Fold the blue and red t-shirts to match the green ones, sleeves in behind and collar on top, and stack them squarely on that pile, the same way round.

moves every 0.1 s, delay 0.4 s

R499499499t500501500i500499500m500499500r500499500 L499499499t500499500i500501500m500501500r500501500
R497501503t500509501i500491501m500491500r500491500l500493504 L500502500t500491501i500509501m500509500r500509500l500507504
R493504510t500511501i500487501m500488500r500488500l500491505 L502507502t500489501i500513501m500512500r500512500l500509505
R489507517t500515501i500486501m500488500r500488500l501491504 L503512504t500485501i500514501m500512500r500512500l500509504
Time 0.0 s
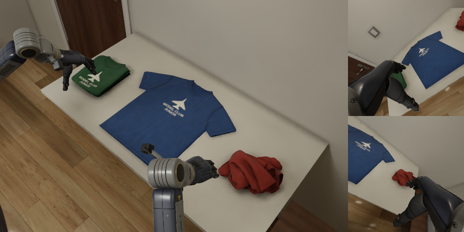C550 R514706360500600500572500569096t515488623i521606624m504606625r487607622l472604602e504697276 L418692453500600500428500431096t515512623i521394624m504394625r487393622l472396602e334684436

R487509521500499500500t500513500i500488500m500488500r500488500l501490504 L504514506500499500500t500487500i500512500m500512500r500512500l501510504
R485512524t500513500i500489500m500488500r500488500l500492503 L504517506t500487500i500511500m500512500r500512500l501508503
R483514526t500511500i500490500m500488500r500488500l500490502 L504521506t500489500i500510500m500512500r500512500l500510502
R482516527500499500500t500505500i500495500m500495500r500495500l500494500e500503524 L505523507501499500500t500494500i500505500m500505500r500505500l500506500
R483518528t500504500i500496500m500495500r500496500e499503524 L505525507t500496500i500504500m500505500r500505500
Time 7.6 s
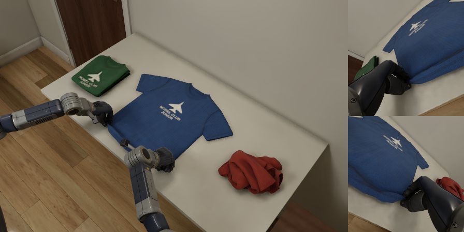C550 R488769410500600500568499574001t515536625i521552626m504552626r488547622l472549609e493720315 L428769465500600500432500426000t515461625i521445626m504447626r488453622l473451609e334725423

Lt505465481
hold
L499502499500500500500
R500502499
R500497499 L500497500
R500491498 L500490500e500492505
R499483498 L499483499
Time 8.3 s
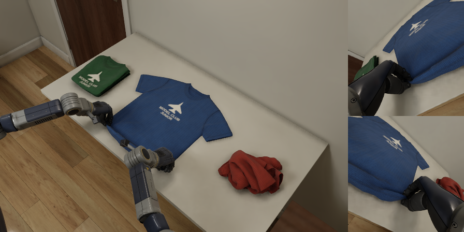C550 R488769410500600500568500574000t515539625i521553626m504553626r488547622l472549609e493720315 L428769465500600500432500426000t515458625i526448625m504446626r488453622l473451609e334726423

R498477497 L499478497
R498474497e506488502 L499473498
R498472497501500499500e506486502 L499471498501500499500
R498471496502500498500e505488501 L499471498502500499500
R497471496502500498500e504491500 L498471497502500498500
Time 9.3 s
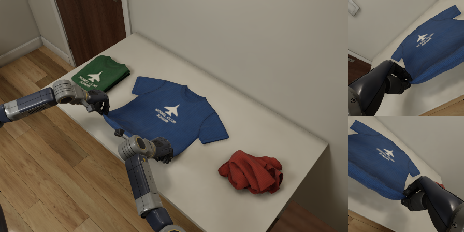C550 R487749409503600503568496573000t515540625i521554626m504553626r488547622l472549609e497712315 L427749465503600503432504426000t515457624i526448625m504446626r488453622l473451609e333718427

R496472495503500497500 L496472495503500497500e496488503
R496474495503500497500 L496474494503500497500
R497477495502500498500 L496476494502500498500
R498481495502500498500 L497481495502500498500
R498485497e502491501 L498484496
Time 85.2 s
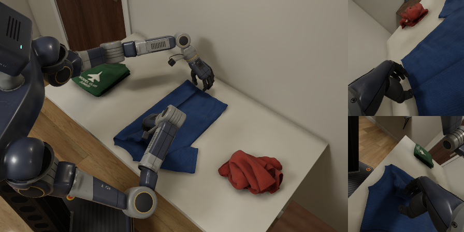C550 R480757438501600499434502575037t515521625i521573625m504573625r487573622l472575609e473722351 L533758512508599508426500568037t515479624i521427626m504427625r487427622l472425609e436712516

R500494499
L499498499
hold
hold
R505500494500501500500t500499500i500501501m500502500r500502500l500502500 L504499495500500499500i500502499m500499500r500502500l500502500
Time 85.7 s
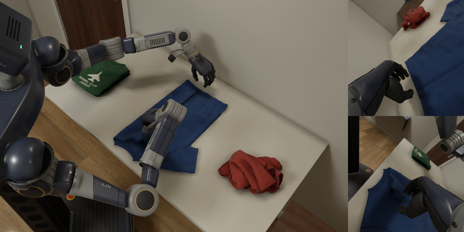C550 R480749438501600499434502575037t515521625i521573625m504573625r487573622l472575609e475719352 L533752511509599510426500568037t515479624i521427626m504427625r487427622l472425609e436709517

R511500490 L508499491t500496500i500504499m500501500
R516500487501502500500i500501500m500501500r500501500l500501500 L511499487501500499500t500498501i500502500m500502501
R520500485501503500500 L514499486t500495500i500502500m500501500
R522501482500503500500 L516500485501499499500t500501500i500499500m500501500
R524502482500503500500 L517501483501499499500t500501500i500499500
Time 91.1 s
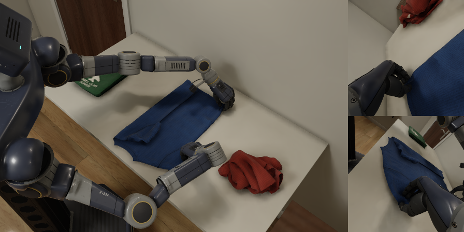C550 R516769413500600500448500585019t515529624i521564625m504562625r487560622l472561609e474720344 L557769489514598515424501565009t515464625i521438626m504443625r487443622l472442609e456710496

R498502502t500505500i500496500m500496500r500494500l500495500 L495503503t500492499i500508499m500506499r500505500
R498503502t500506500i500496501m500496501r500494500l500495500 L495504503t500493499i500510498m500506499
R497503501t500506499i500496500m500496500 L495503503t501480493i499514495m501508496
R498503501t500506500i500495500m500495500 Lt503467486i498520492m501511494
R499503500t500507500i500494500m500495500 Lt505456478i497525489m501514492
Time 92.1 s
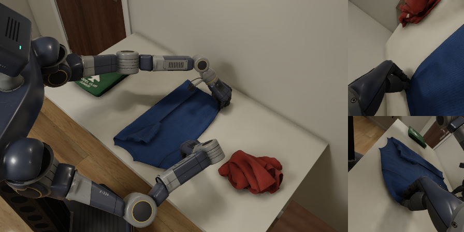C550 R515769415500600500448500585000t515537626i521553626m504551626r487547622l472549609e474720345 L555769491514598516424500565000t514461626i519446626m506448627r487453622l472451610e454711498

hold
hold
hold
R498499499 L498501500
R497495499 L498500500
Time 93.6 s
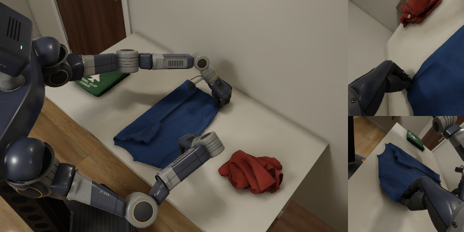C550 R513760417500600500447500585000t515539625i521552626m505551626r487547622l472549609e475718344 L555767492513598516424500565000t516460626i524447627m503450627r487453622l472451610e453710499

R488484509500499500500 L496494502
R486485510 L496494501
R486486510500498500500 L495495502
R486487511 L495495502
R485489512501498500500 L495496502
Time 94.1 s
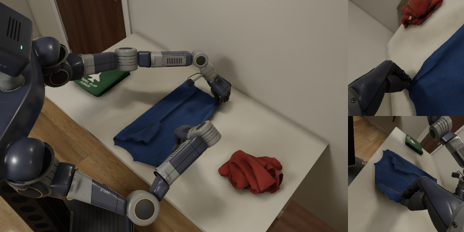C550 R509751421500600500446500584000t515539625i521552626m505551626r487547622l472549609e476715344 L554764493513598516424500565000t515460626i523447626m504450627r487453622l472451610e452710501

R485490512 L496496503
R485491512500499500500 L495496503
R484492513500498500500 L495496503
R483494513500498500500 L495497503
R483496513500498500500e501497508 L495498502
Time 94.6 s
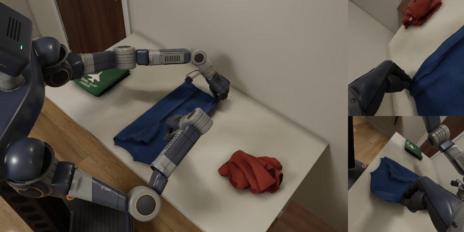C550 R501744427500600500443500582000t515539625i521552626m505551626r487547622l472549609e477714347 L552761494513598516424500565000t515460626i523447626m504450627r487453622l472451610e450710504

R483499513500498500500e501497508 L495499503
R483500513500498500500 L495499503
R483502514 L495499502
R483502514500498500500 L495500502
R483503512 L495500503
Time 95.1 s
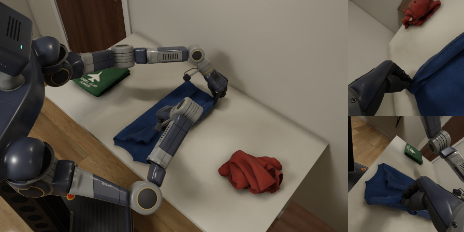C550 R492741435500600500440500580000t515539625i521552626m505551626r487547622l472549609e478713351 L550760496513598516424500565000t515460626i523447626m504450627r487453622l472451610e448710506

R484504512501498500500 L495500503
R484506512 L495500502
R485508512500499500500 L495501502
R486511511500498500500 L496502502
R486514510 L496503502
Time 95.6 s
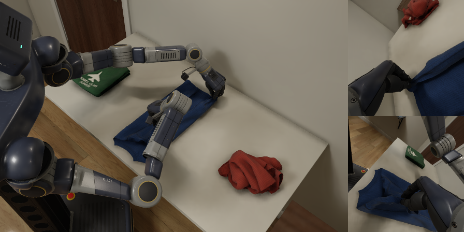C550 R484742443500600500438500578000t515539625i521552626m505551626r487547622l472549609e477714356 L548761499513598516424500565000t515460626i523447626m504450627r487453622l472451610e446711507

R488515508500499500500 L496504502
R491514506500499500500 L497504501
R493514504e498504502 L498503500
R494514503 L498503500
R495513503501499500500 L498503500
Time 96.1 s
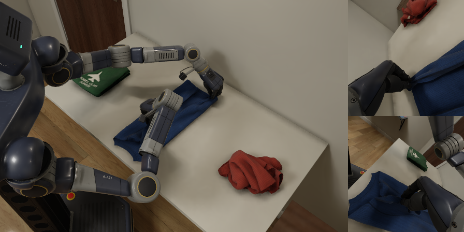C550 R476749450500600500435500576000t515539625i521552626m505551626r487547622l472549609e476717361 L546762500513598516424500565000t515460626i523447626m504450627r487453622l472451610e444712508

R496513502 L498503500
R497512501 L498503499
R497512500 L498503499
R498511500 L498502499
R498509500 L499502499
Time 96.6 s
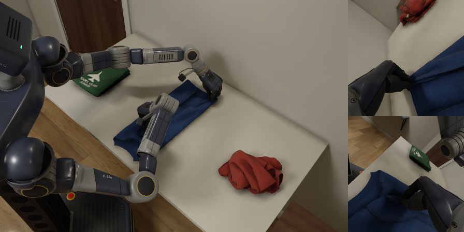C550 R473757453500600500434499575000t515539625i521552626m505551626r487547622l472549609e474720363 L545765501513598516424500565000t515460626i523447626m504450627r487453622l472451610e444713508

hold
hold
hold
hold
hold
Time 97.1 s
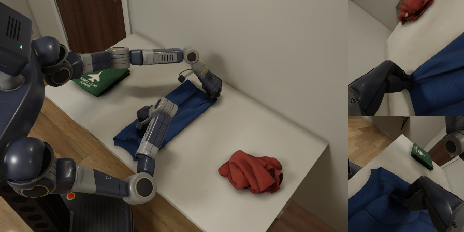C550 R472763454500600501434499575000t515539625i521552626m505551626r487547622l472549609e472723363 L545767501513598516424500565000t515460626i523447626m504450627r487453622l472451610e443714508

L499499498
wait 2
R499500499
hold
Rt505539480
R499500500t503529487i499487494m499495497r500505500l499505501 L499500500t501484495i497507497m500502498r500494501l499495501
R498500500t501505496i500504499m499509499r500513501l498515501 L498500500t500503499i499493500m500489500r499487501l498488501
R497500501t500485499i500518499m499516500r500520500l500522500 L497499500t500514499i499483500m500477501r500480500l499475500
R497500501t500479500i499518500m500520500r500520500 L497499501t502516498i499481500m501482499r500481499l500482500
R497501501t500479500i499517499m500515500 L497500501t500518498i499483499m500488498r501487499l502487499
Rt500491500i500507500m500507500r500507500l501506499 L497500501t500510499i499493499m500496498r500492500l502495499
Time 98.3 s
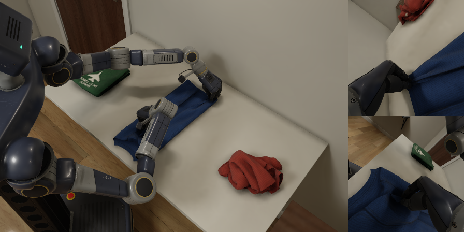C550 R472763454500600501434499575000t515539625i522553626m504552626r487549622l472552610e472724363 L545767501513598516424500565000t514460626i522447626m504449627r487450622l472449610e443714508

R497500500i500502500m500501500 L497499501r500496500l501497499
R497500501t500501500i500499500 L497499501
R497501501l500501500 L497500501i500501500
R497501501 L497500501t500499500e499498501
L497499501e499497502
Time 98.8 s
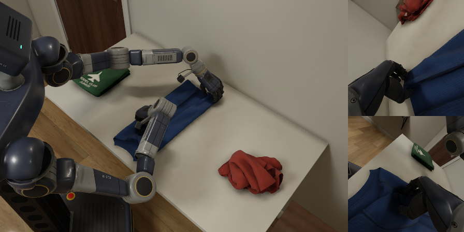C550 R471764455500600501434499575039t515520624i521573625m504573625r487572622l472573609e472724364 L544767502513598516424500565036t515479624i521427626m504428625r487428622l473426610e443715509

R498500501 L497499500
R497500501 L497499500
R497500501 L497500501
hold
hold
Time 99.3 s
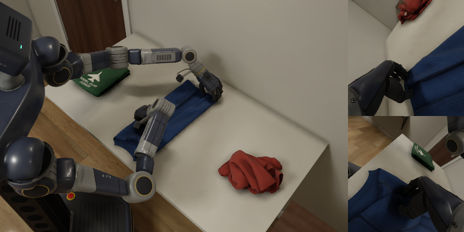C550 R470764456500600500434499575037t515521624i521572625m504572625r487573622l472575609e472724364 L543768503513598516424500565036t515479624i521428626m504427625r487427622l472425609e441715510

hold
R496500502 L496498501
R492500505 L493498504
R489500507 L492499506
R488500509 L491499506
R488500510e501496509 L490499506
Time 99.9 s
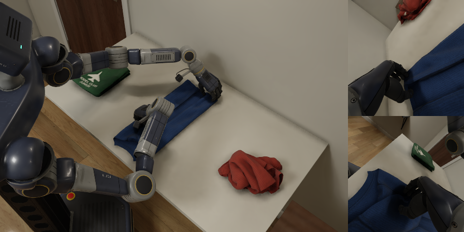C550 R469764457500600501434499575037t515521624i521572625m504572625r487573622l472575609e471724365 L542768504513598516424500565036t515479624i521428626m504427625r487427622l472425609e441715510

R487500510 L490500506
R488499509 L491499506
R489499508 L491499506
R492499506 L493499505
R494499504 L495498503
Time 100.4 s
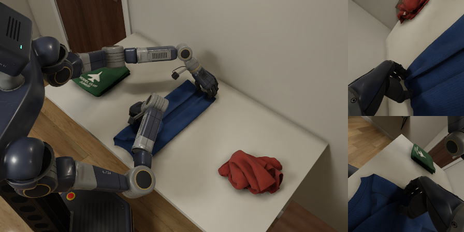C550 R463765462500600500434500575037t515521624i521572625m504572625r487573622l472575609e471724369 L538768508513598516424500565036t515479624i521428626m504427625r487427622l472425609e437716513

R495494502 L496493502
R497488501 L496488501
R498483500 L497483500
R498481500 L498481500
R499481499500501500500 L498482499
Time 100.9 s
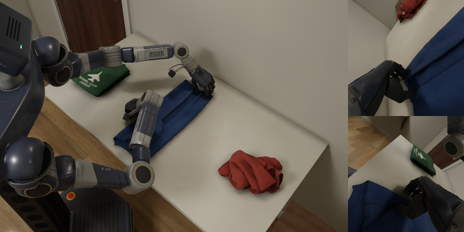C550 R459765466500600500434500575037t515521624i521572625m504572625r487573622l472575609e470723372 L535767511513598516424500565036t515479624i521428626m504427625r487427622l472425609e433717515

R499484498500502500500 L499483498500499500500e500490504
R500485496500503500500 L498485497499498500500
R502485494500504500500 L497485496499498500500
R503485493500504500500 L496485496500498501500
R504486492500504500500 L495486495500498501500
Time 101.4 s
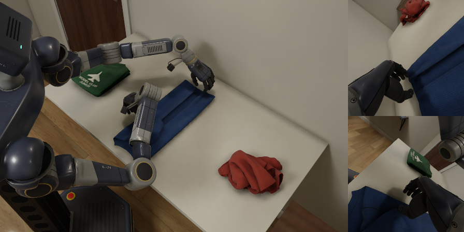C550 R458756466500600500435500576037t515521624i521572625m504572625r487573622l472575609e472720374 L534759512513598516424500565036t515479624i521428626m504427625r487427622l472425609e433715517

R504487491500504500500 L495488494499498501500
R504488490500503500500e505494492 L495489494
R505490491500503500500 L495489494500499500500
R504491491 L496491494500498500500
R503493492500502500500 L497493494
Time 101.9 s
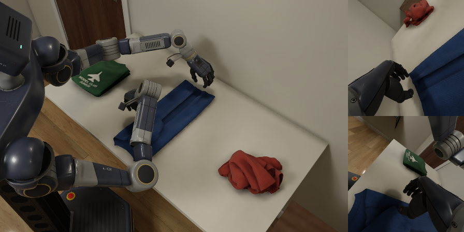C550 R460748463500600500441499580037t515521624i521572625m504572625r487573622l472575609e474718371 L532751510511598515421500562036t515479624i521428626m504427625r487427622l472425609e431711519

R503494493 L497494495499499500500
hold
hold
L499499499
hold
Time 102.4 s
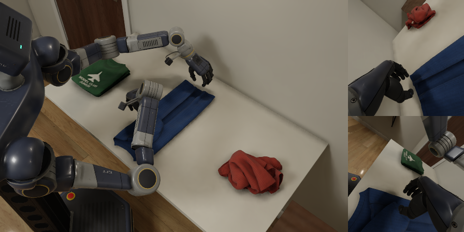C550 R463743459500600501444499583037t515521624i521572625m504572625r487573622l472575609e475716366 L530747507511598515420500560036t515479624i521428626m504427625r487427622l472425609e430710520

R500499498500501500500t500499500i500502500m500502500r500502499l500502500 L498499498t500502500i500498500m500498500r500499500l500498500
R501499492500503500500 L496498495
R502500486500506500500r500502500l500501500 L493498493m500499500
R503501482500507500500 L490498491499499501500
R505501480500508499500 L489498489
R505501478500509500500 L488498488499498501500e492501503
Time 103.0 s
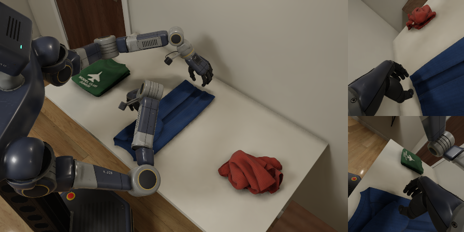C550 R463742458500600500445500584038t515521624i521573625m504573625r487573622l472576609e476716366 L530746507511598514419500559038t515479624i521427626m504427625r487426622l472424609e430710521

R506501476500511500500 L486498486e491501504
R507501473500512500500 L484497484499498500500
R507501471500513500500e493507471 L482498483499498501500
R507502471499514500500e492506470 L481498482499498501500
R507503471499514500500 L481498480498498501500
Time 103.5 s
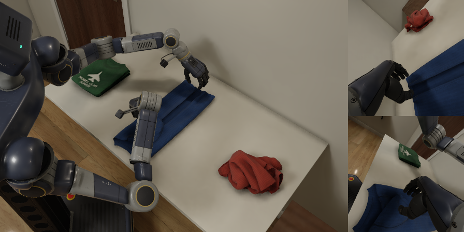C550 R466743448500600501459499591039t515520624i521574625m504574625r487575622l472577609e475720355 L524746501509599513418500557040t515480624i521426626m504426625r487426622l472423609e426711522

R507502472500514500500 L480499480498498501500
R506502473500514500500 L480499480499498501500
R506502474500514500500 L479499480499498501500
R506502476500514500500 L479499479498497501500
R506503477500514500500 L479499479498497501500e491503501
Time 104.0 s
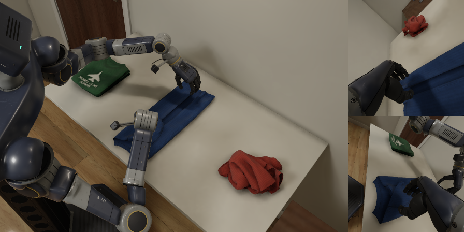C550 R471744432500600500485500599039t515520624i521574625m504574625r487575622l472577609e470725339 L514745491507599510416501554040t515480624i521426626m504426625r487426622l472423609e419714524

R506503478499514500500 L479499479499498501500
R505503479499515500500 L479500478499498501500
R505503480500515500500e485506486 L479501477498498501500
R505503481500514500500e486505487 L479501476498498501500
R504503482500514500500 L480502474499498501500
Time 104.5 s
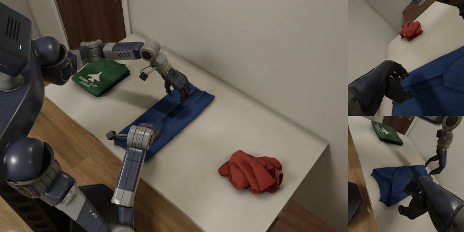C550 R474746419500600501512499599039t515520624i521574625m504574625r487575622l472577609e460731327 L503745481505600508413501550040t515480624i521426626m504426625r487426622l472423609e413717524

R504503483500514500500 L482503472499498501500
R504504483500514500500 L483504470498498501500
R504504483499514500500 L483505469498498501500
R503504484499514500500 L483504468499498501500e510505494
R503504486500514500500 L484505468499498501500e512505493
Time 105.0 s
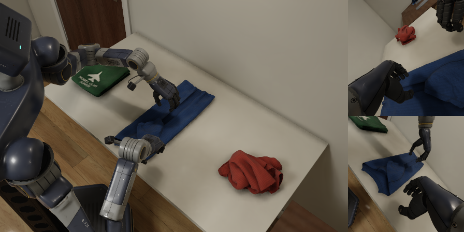C550 R477748408500600501540499592039t515520624i521574625m504574625r487575622l472577609e451735320 L492746467504600506411501546040t515480624i521426626m504426625r487426622l472423609e410721523

R502504488500513500500 L485506469498498501500e513508491
R502503489500512500500 L486506470498498501500
R502503490500511500500 L487505473
R502503492499510500500 L488504476499499500500
R501502494500509499500 L489504478499498500500
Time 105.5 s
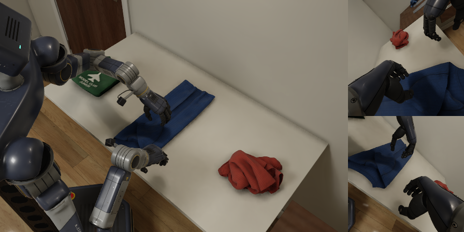C550 R480750400500600501563500578039t515520624i521574625m504574625r487575622l472577609e442740317 L483749450502600503409500542040t515480624i521426626m504426625r487426622l472423609e414725519

R500502495500508499500 L491504481
R500502496500506500500 L493503484500499501500
R500501497500503500500 L495501491
hold
hold
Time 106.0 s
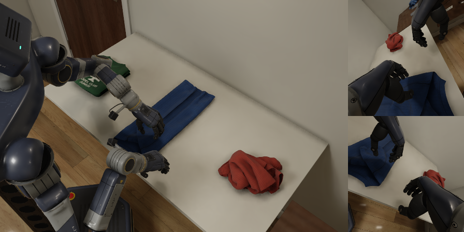C550 R481752395500600501577499564039t515520624i521574625m504574625r487575622l472577609e437743317 L476752436501600501408500539040t515480624i521426626m504426625r487426622l472423609e420730513

hold
hold
L500500500
R499500501 L500501501
hold
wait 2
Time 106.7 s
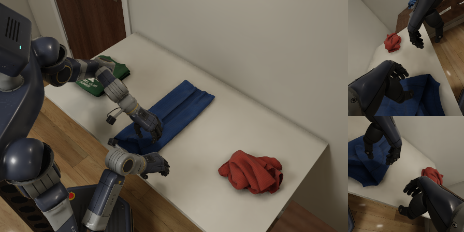C550 R481753394500600501580499560039t515520624i521574625m504574625r487575622l472577609e436744318 L475752433500600501408500539040t515480624i521426626m504426625r487426622l472423609e424732510

B500499503
B499495512
B497490524
B496485536
R498499498500500500500 B495481547
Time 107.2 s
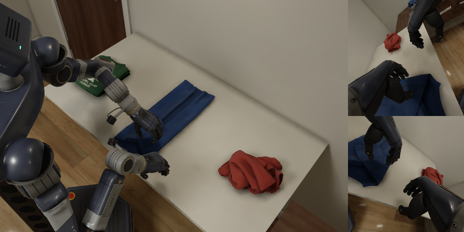C550 R481753395500600501580499560039t515520624i521574625m504574625r487575622l472577609e436744318 L475753433500600501408500539040t515480624i521426626m504426625r487426622l472423609e423732510

B494477556
R500500499 B494473563
B494471569
B493470573
B493469575
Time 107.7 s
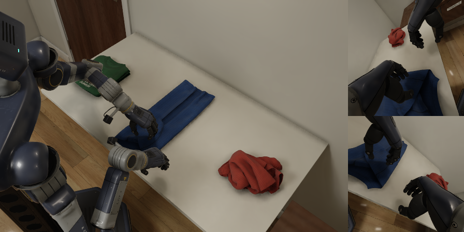C550 R480753400500600500571500570039t515520624i521574625m504574625r487575622l472577609e444744318 L469753437500600500404500526040t515480624i521426626m504426625r487426622l472423609e411732508

B493469574
B494471571
B494473565
B494476558
B495480550
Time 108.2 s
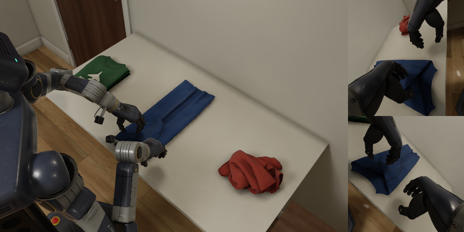C550 R478753410500600500549500587039t515520624i521574625m504574625r487575622l472577609e465744321 L457753443500600500400500499040t515480624i521426626m504426625r487426622l472423609e381732495

B496484540
B497488529
B498493516
hold
hold
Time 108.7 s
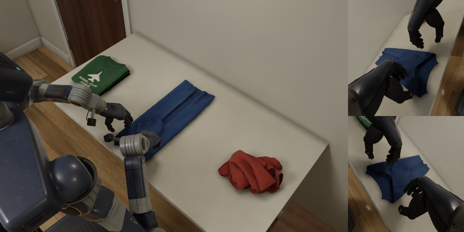C550 R473753418500600500528500596039t515520624i521574625m504574625r487575622l472577609e482744329 L445753445499600500403500476040t515480624i521426626m504426625r487426622l472423609e359732478

hold
hold
hold
R499503500 L500503499
R498507502500499500500 L499507499
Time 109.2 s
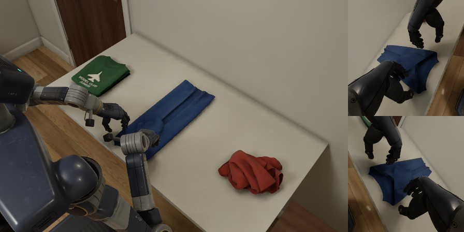C550 R472753419500600500524500597039t515520624i521574625m504574625r487575622l472577609e485744331 L443753445499600500404500472040t515480624i521426626m504426625r487426622l472423609e355732473

R498511504500498500500 L499511499
R498513505 L499513499
R498514504500498500500 L499514499500499500500
R498514503 L499514500
R499515501500499500500 L500515499
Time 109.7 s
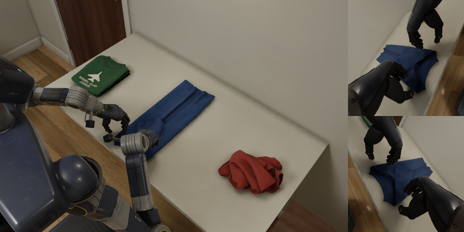C550 R472755420500600500523500597039t515520624i521574625m504574625r487575622l472577609e485745330 L443755445499600500404500472040t515480624i521426626m504426625r487426622l472423609e354732472

R500515500500499499500 L499515499
R499514500 L499514499500500499500
R499514500 L499514500
R499512499 L500512500
R500509499 L500509499
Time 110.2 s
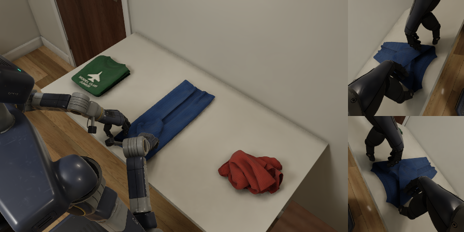C550 R471763422500600500520500598039t515520624i521574625m504574625r487575622l472577609e481747328 L443763445499600500404499471040t515480624i521426626m504426625r487426622l472423609e350735468

R500505499 L499505499
hold
Lm500499501
hold
Rt500503501i500497501m500497501r500495500l500495500 Lt500496500i500504500m500503500r500504500l500504500
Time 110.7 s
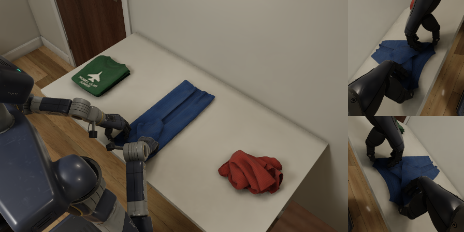C550 R471769422501600501520499598039t515520624i521574625m504574625r487575622l472577609e477748325 L443769445501600500404501471039t515480624i521426625m504427625r487426622l472423609e347737466

R500503500t500504500i500496500m500496500l500494500 L500504500t500495500i500505500m500504500r500505500l500505500
R501503500t500505500i500496500r500494500l500494500 L500504501m500504500r500505500l500505500
R501504500t500505500i500494500m500495500r500494500l500495500 L500504501t500496500i500505500m500504500r500505500l500505500
R501503500i500496500r500494500l500495500 L500504501t500497500i500505500m500504500r500505500l500505500
R502503500t500504500i500495500m500496501r500494500l500495500 Lt500497500i500505500r500505500l500505500
Rt500505500i500495500m500496501r500494500l500495500 L499504502t500497500i500505500m500504501r500505500l500505500
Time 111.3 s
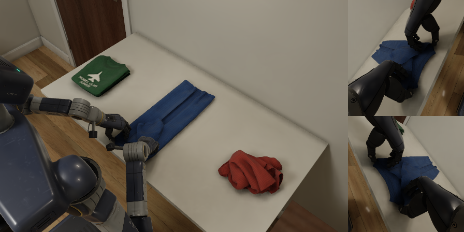C550 R471769423501600501520498598034t515523624i521572625m504572625r487571622l472572609e477748325 L444769445502600500404502471033t515477624i521429625m504429625r487430622l472427609e346737465

R502503500t500505500i500495500m500496500r500494500l500495500 L499504502t499496500i500505500m500504501r500506500l500505500
R502504500t500505500i500495500m500495500r500494500l500495500 L500504502i500505500m500504500r500506500l500505500
R502504500t500505500i500494500m500495500r500494500l501495500 L500504502t499496500i500506500m500505500r500506500l500505500
R503504500t500505500i500494500m500496500r500494499l501495500 L499504502t500496500i500506500m500505500r500506500l500505500
Rt499505500i500494500m500495500r500493499l500495500 L499504502t500496500i500506500r500506500l500505500
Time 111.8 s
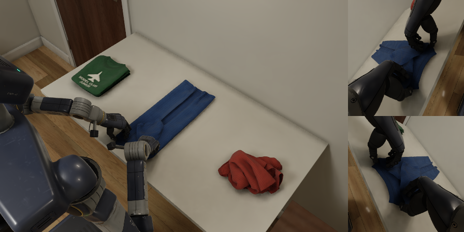C550 R472769423500600502520498598022t515529625i521566626m504566625r487562622l472564609e477748326 L445769446502600500404502472024t516473624i521434625m504435625r487437622l472435609e347737466

R503504499t499506499i499493499m500496500r500494500l500495500 L500504502t500495500i500507500m500505500r500506500l500505500
R503504500t499506499i499498499m500496500r500495500l500495500 L500504502t500495500i499502499m500505500r500506500l500506500
R503504500t500506499m500495500r501495500l500495500 L499505503t499495500m500505500r500506500l501506500
R503504500t500505500l500495500 L499505503t499494500m500505500l501506500
R503503500499500500500t500505500m500496500 L500504503t499494500m500505500
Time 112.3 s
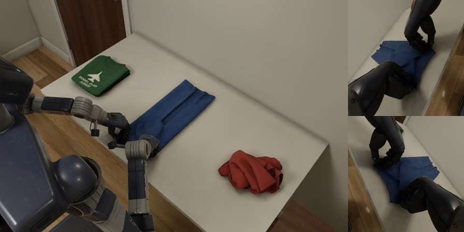C550 R473769424500600502520498598010t515536625i522560626m504560625r487553621l472556609e478748327 L445769447502600500404502472013t515468624i522440626m504440625r487446622l472442609e348737466

R503503500t499506499i500502500m500501500 L500504503t499493499m500499500
R503504500t499507499i500502501 L500504503t499492499i500498501
Rt500509497i500498500m500498500r500505500l500505500 Lm500501500r500496500l500498500
R502503500t501521491i500491497m500494498 Lt500484494i500505498m500505498l500496500
Rt503532483i499485494m500490496 Lt502473487i500512495m500509497
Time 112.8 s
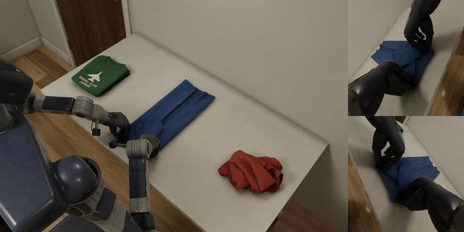C550 R473769425500600501519499598003t516539625i521558625m504556625r488547622l472549609e479748328 L446769447501600500404501472004t516463625i521442625m504446626r487453622l473451609e349737467

Rt503534481i499483493m501490495 Lt504466481i499517493m501512495
Rm501490496 Lt503468482
hold
hold
hold
